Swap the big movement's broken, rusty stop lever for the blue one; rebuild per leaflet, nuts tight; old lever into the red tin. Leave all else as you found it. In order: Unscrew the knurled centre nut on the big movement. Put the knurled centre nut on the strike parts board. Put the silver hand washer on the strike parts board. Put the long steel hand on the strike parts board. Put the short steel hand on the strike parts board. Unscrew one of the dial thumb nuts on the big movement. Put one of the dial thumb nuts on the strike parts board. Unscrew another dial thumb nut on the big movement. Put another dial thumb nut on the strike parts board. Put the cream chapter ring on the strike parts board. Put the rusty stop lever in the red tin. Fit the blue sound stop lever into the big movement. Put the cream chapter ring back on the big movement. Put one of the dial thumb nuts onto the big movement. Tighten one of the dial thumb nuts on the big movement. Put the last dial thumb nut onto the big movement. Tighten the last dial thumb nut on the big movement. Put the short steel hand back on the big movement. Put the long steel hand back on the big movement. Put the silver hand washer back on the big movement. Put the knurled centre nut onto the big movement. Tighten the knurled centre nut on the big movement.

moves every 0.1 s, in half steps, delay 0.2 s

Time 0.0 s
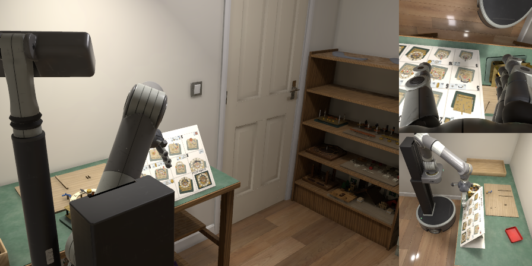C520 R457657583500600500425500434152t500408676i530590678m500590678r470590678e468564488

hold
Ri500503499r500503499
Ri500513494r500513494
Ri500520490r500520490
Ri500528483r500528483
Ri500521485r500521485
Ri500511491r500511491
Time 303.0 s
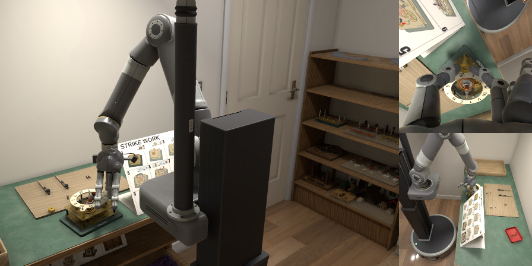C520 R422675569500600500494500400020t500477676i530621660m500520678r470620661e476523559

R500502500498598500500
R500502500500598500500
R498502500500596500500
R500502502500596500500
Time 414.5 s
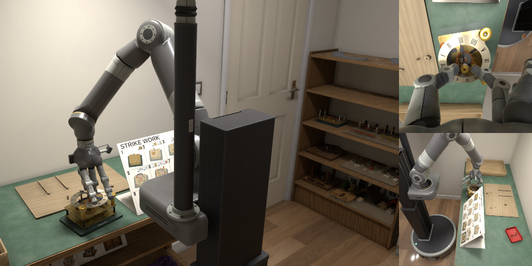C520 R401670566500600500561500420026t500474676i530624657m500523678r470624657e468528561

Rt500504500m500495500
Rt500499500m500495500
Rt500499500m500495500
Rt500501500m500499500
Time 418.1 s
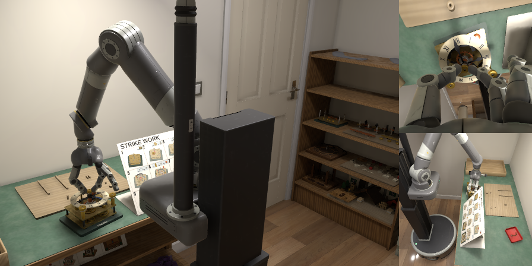C520 R401671567500600500593500537013t500479676i530599675m500515678r470595677e448527520

hold
hold
R500498498500496500500t500504499m500495498
R502496500500492500500t500501500m500500501
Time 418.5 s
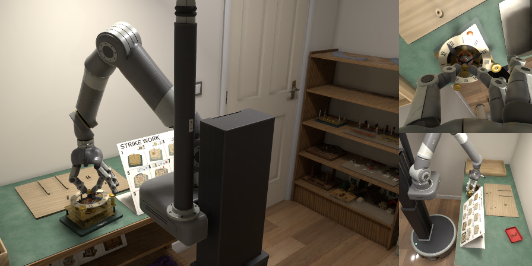C520 R401671567500600500598500521013t500479676i530599675m500515678r470595677e446528518

R502496500500476500500t500498500m500501500
R500498500500458500500t500497500m500503500
R500498500500430500500t500496499m500504499
R500500502500404500500t500496500i500507496m500507500r500509496
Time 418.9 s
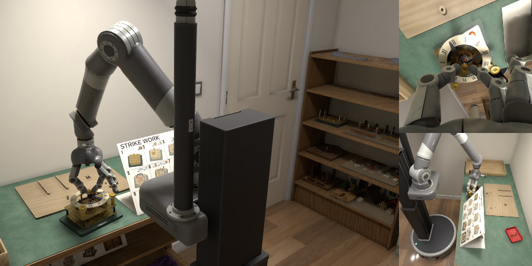C520 R402670567500600500594500533016t500477676i530599675m500516679r470595677e447528518

R500500502500394500500t500498500i500514491r500517491
R500498502500394500500i500519487r500521487
R498498500500394500500r500518487
R498500500500394500500i500512491r500512491
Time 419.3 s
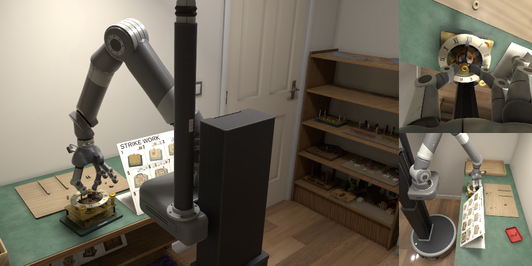C520 R401670567500600500548500588026t500474676i530609669m500523678r470607671e450526525

R500500500500394498500i500507494r500508493
R500500500500394498500r500505496
R498500500498394500500i500502498
R500500500498394500500
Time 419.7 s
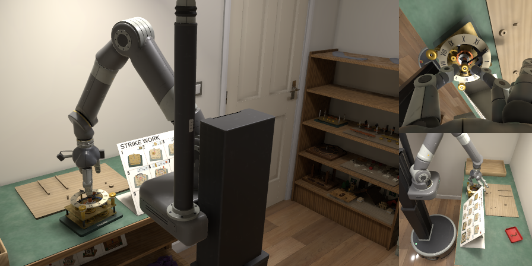C520 R401670567500600501468499595026t500474676i530623659m500524678r470622659e454525532

R500500500500396500500
R500500498500396500500
R500500498500394500500
R500500500500394500500
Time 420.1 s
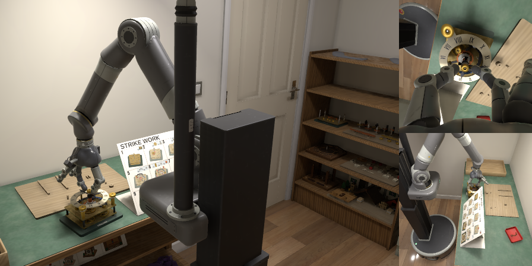C520 R401670567500600500409500541026t500474676i530624657m500524678r470625657e457524539

R500500500500394498500
R500500498500394498500
R502500499500396500500
R502500500498396500500
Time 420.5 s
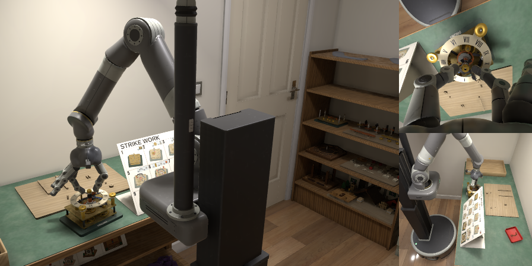C520 R401670566500600501408500460026t500474676i530624657m500524678r470625657e460525546

R502500500500394500500
R500500500500394500500
R500500498500394500500
R502502500500394500500
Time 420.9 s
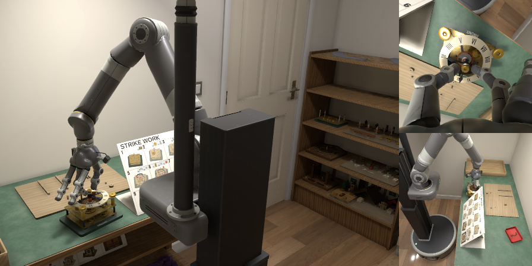C520 R401670566500600500467500406026t500474676i530624657m500524678r470624657e464525552

R504504501500394498500
R500502500500402500500
R500500500500442500500
R502500500500482500500
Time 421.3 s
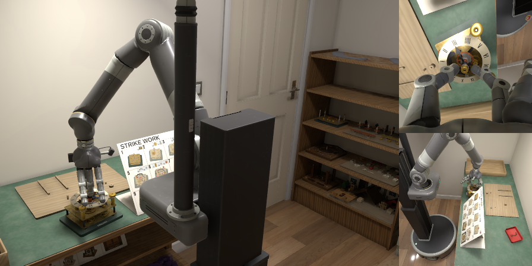C520 R401670566500600500547500412026t500474676i530624657m500524678r470624657e467527559

hold
hold
Rt500504500m500495500
Rt500505500m500494500
Rt500505500m500494500
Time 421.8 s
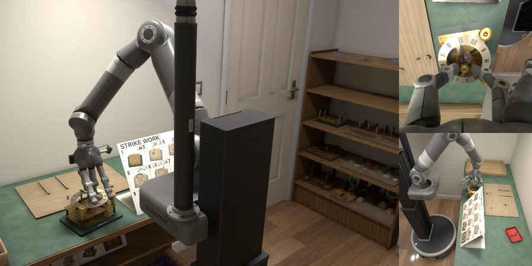C520 R401670566500600500561500421026t500474676i530624657m500524678r470624657e468528562

Rt500505500m500494500
Rt500499500m500494500
R500500500t500499500m500494500
Rt500511496i500497502m500484493r500498501
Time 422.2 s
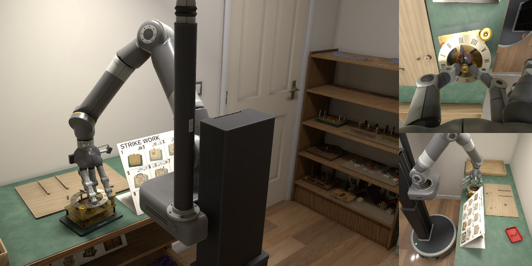C520 R401670566500600500561500421016t500478676i530624657m500517679r470624657e468528562

Rt500523490i500493506m500470483r500495504
R500500502500506500500t500531485i500492506m500459474r500493506
R498498500500544500500t500529486i500492506m500460475r500492506e490494481
R498498500500584500500t500529486i500492506r500492506
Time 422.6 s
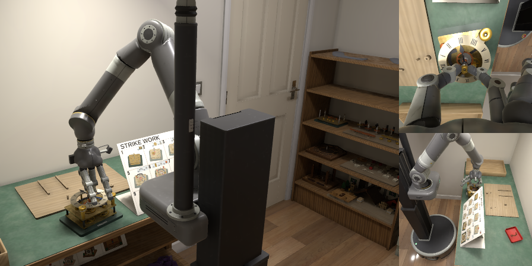C520 R402671566500600500560500420011t500479675i530620661m500514678r470621660e468528562

R496498499500600500500i500492505r500492506
R496498499500602500500i500492505r500492505
R496498501502602500500i500492505m500459475r500492505
R496498501502602500500t500527487i500492505r500492505
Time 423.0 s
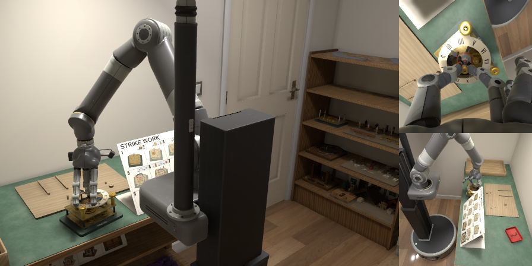C520 R402671566501600499502499400010t500481675i530610668m500514678r470612667e465527557

R495498503501604502500i500492504r500492505
R495496503501604502500i500491504r500493504
R497496505500602500500
R497498505500602500500
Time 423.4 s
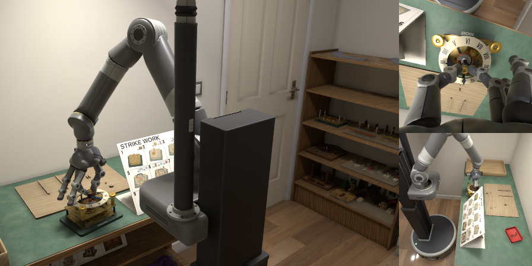C520 R401671566500600500430500428010t500481675i530600673m500514678r470602674e462525551

R499498506502604500500
R501496506502604500500
R501496506500602500500
R503498507500602500500
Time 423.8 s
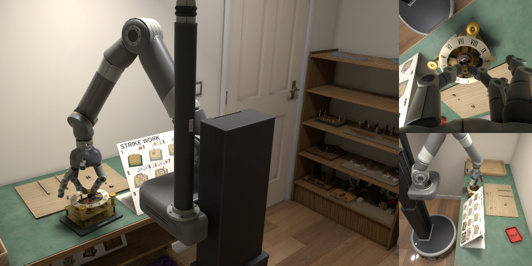C520 R401671566500600500400500499010t500481675i530596675m500514678r470599675e459525545

R503498507500604500500
R504496507500604500500
R505496505500602500500
R507498506500602498500
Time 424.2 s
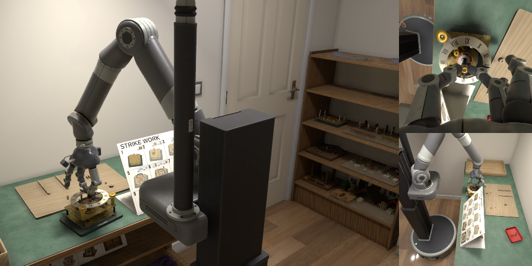C520 R400671566500600500429500570010t500481675i530596675m500514678r470599675e456525539

R507498504500604498500
R508496502500604500500e484502461
R508496502500604500500
R508498500500602500500
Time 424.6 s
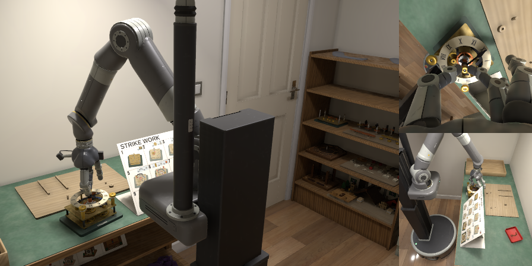C520 R400671567500600500500500600010t500481675i530596675m500514678r470599675e453525532

R508498500500602500500
R507496497498604500500
R507496497498604500500
R505496495500596500500
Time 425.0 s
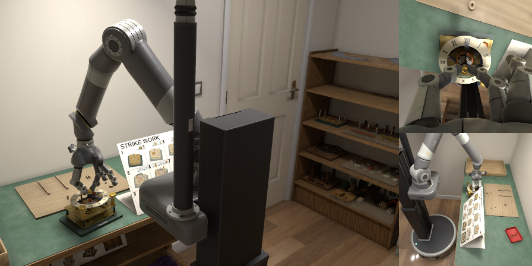C520 R401671567500600500571500570010t500481675i530595675m500514678r470599675e449526525

R503496495500560500500
hold
R502498499
hold
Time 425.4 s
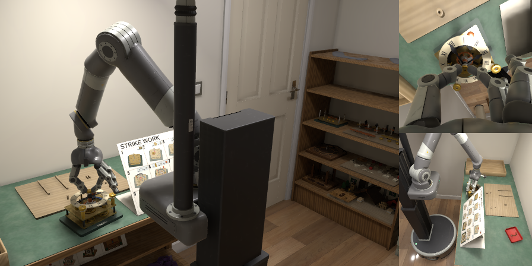C520 R401671567500600500598500522010t500481675i530595675m500514678r470599675e446528518

Rt500521491i500499501m500468483r500499500
Rt500507497m500488495
R502496499500502500500t500499500i500500499m500501500r500501500
Rt500498500i500500499m500502500r500501500
Rt500498500m500503500
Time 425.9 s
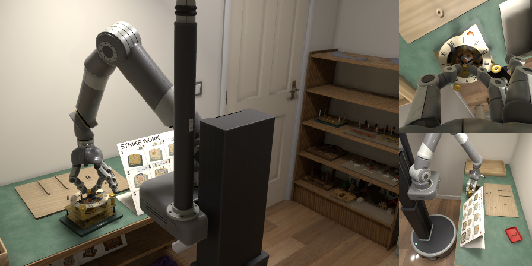C520 R401671567500600500598500522012t500479676i530595676m500515678r470597675e446528518

Rt500497500i500501500m500503500
R500500500t500493500i500511495m500508500r500512492
Ri500520490r500519488
Rt500498500i500523486r500520487
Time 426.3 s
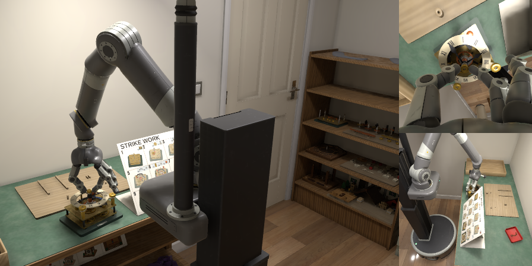C520 R402670567500600500598500521019t500476676i530596675m500518678r470599675e447528518

Rt500501500i500517488r500514490
Ri500510492r500507494
Ri500506495r500504496
Rr500503497
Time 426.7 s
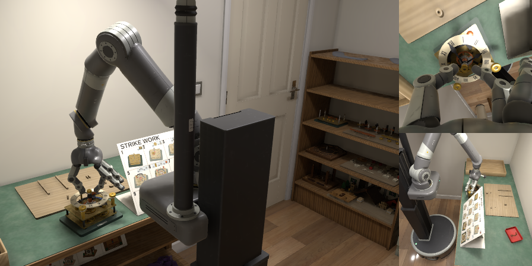C520 R402670567500600500598500521029t500473676i530620661m500525678r470621661e446528518

hold
hold
R500482500t500492500m500508500
R500464500t500489500m500511500
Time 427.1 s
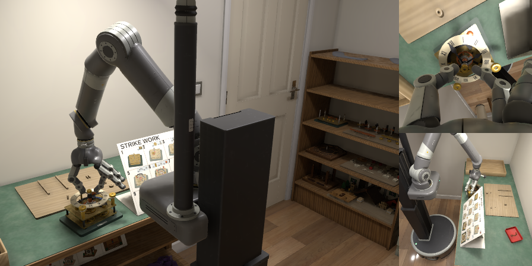C520 R402670567500600500598500521028t500473676i530624657m500525678r470624657e446528518

R502454500
R503448497
R509440490
R518436477500496498500
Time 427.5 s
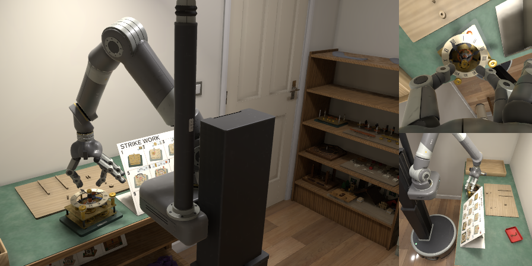C520 R402662567500600500598500521047t500464676i530624657m500535678r470624657e451525516

R528454467500478498500
R531480464498458500500
R522496476498434500500
R511500488500416498500
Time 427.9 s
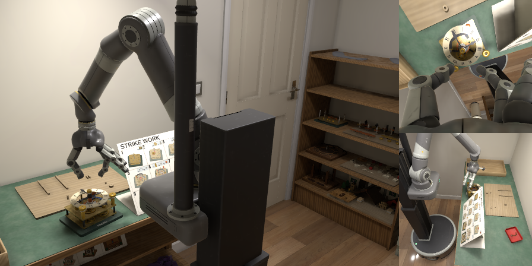C520 R406651561500600500595500533050t500462676i530624657m500536678r470624657e463518514

R505500495500408498500
R502500499500408498500
R500500500500408500500
R500500500498408500500
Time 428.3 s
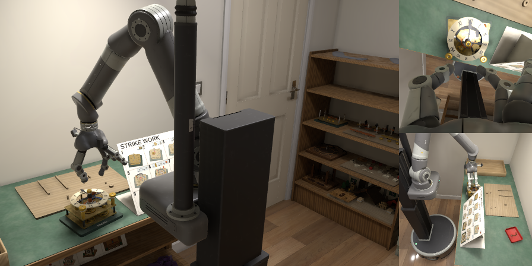C520 R409651558500600500556500583050t500462676i530624657m500536678r470624657e469515517

R500500502500410500500
R500500502500410500500
R500500502500408500500
R499498504500408500500
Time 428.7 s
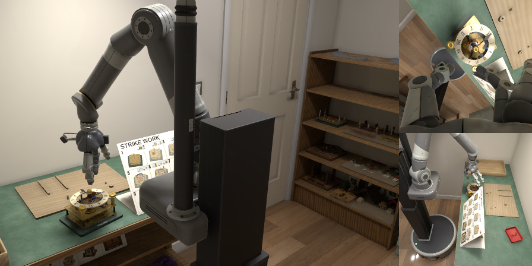C520 R408651559500600500488500599050t500462676i530624657m500536678r470624657e471515521

R499498504500408500500
R497500503500408500500
R497500503500408498500
R497500505500408498500
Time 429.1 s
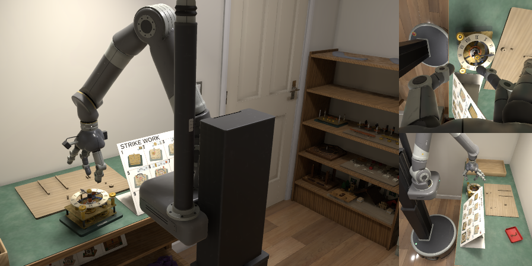C520 R408651559500600500420500560050t500462676i530624657m500536678r470624657e472514525

R497500505500410500500
R497500505500410500500e501502506
R497500503500408500500
R497500503500408500500
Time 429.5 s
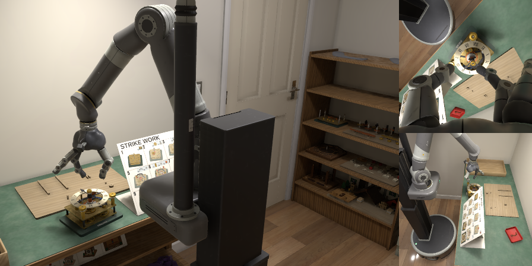C520 R407651560500600500400500502050t500462676i530624657m500536678r470624657e472515527

R497500505500408500500
R499500506500414500500
R499500504500448500500
hold
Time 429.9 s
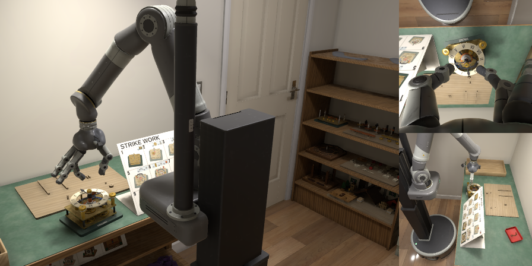C520 R407651561500600500423500436050t500462676i530624657m500536678r470624657e473515529

R500500500
hold
hold
hold
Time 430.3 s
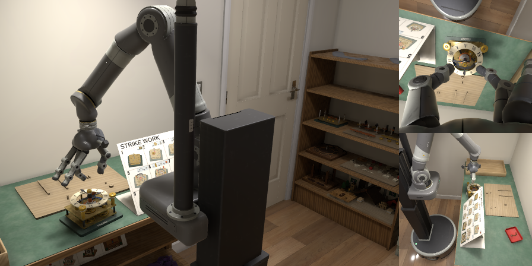C520 R406651562500600500433500425050t500462676i530624657m500536678r470624657e473515531

hold
hold
hold
hold
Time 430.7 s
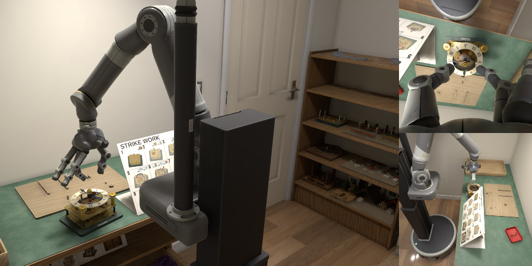C520 R406651562500600500433500426050t500462676i530624657m500536678r470624657e473515530

hold
hold
hold
hold
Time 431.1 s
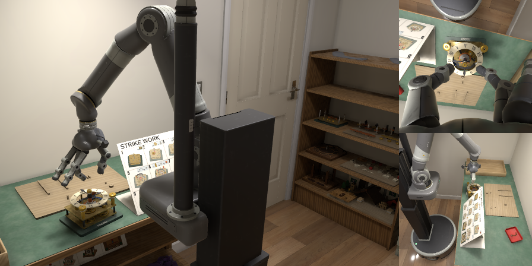C520 R406651562500600500433500426050t500462676i530624657m500536678r470624657e473515530

done
